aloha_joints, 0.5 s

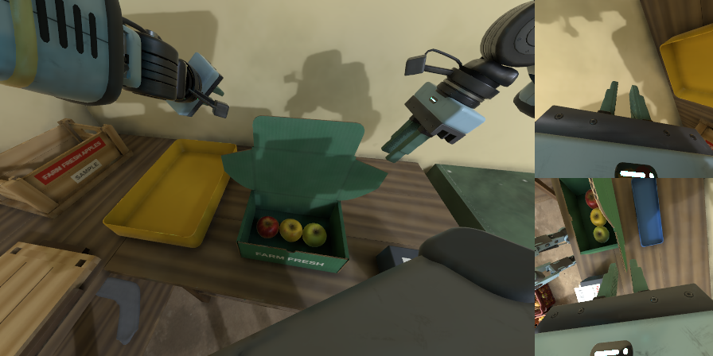R joints 128 87 -74 121 113 -94 -22, 385 -377 274, 17 30 -94, 87 -49 0, 22. L joints 167 -7 -147 84 69 -7 -35, 674 -63 325, 74 -44 -51, 1 76 -65, 22. Torso joints 398. Base. Head -20 46. Camera 193 -28 504, 65 -24 -72, -34 -94 0
[2.913, -0.114, -2.573, 1.468, 1.205, -0.130, -0.607, 0.20, 2.238, 1.525, -1.294, 2.112, 1.970, -1.639, -0.388, 0.20, 0.398, 0.000, 0.000, 0.000, -0.352, 0.799]

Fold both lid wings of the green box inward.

[2.878, -0.068, -2.455, 1.436, 1.897, -0.300, -1.276, 0.20, 2.236, 1.526, -1.295, 2.113, 1.969, -1.637, -0.389, 0.20, 0.399, 0.000, 0.000, 0.000, -0.352, 0.799]
